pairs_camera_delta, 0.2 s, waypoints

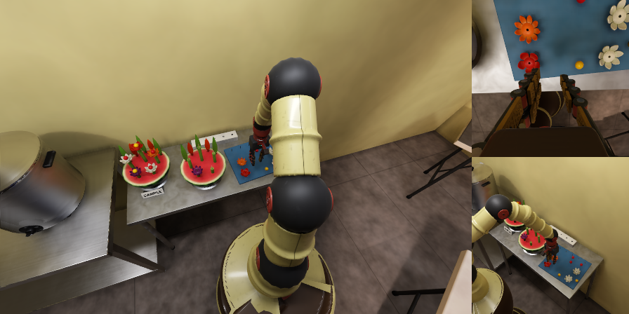R 110 14 1037, -1 60 80, 95 -24 19, 34. Camera 983, 0 -59 -80

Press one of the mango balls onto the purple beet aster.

position x=+45 y=+9 z=+31 rotation rx=+0.4 ry=+0.5 rz=-0.4
